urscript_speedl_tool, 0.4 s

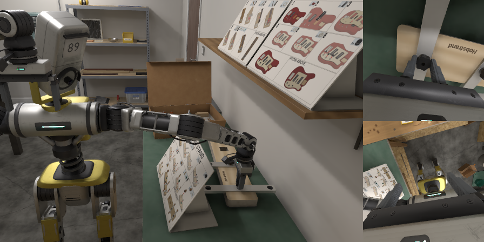R -391 271 649, 0 100 0, -99 0 -14, 110. L 279 708 899, 0 100 0, -5 0 100, 32. Base. Camera 783, 2 42 91, 100 -4 0

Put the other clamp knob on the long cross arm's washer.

speedl(in_tool([0.000, 0.000, 0.000, 0.00, 0.00, 0.00]), a=5) # right
rq_move(0) # right
speedl(in_tool([0.001, -0.002, 0.000, 0.00, 0.01, 1.16]), a=5) # left
rq_move(202) # left
set_base([0.000, 0.000, 0.000])
